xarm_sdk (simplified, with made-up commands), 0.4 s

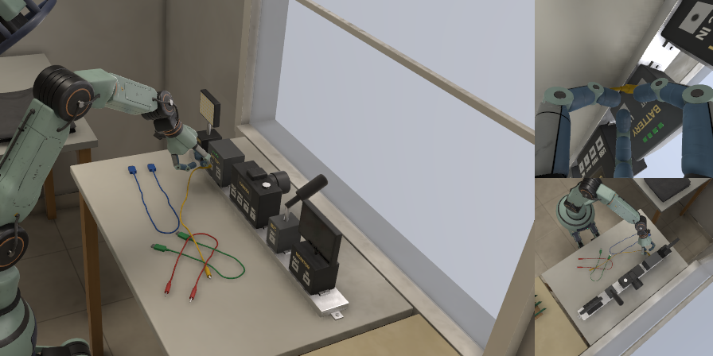R 555 272 67, 53 6 -85, 84 8 53, 21, tips 0 -13 131, 19 10 134, -19 10 134. Base. Camera 25 -1316 1071, 37 77 -53, 92 -38 10
arm.set_servo_cartesian([554.6, 271.8, 66.9, 147.8, -0.6, 96.0])
arm.set_gripper_position(124)
arm.move_thumb(0.0, -12.9, 131.2)
arm.move_index(18.7, 9.7, 133.6)
arm.move_middle(-18.8, 10.0, 133.8)
base.move(0.0, 0.0, 0.0)

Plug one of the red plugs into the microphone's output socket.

arm.set_servo_cartesian([523.6, 245.2, 92.4, 155.3, -0.4, 96.0])
arm.set_gripper_position(126)
arm.move_thumb(0.0, -17.7, 132.6)
arm.move_index(16.3, 9.5, 132.9)
arm.move_middle(-16.4, 9.8, 133.1)
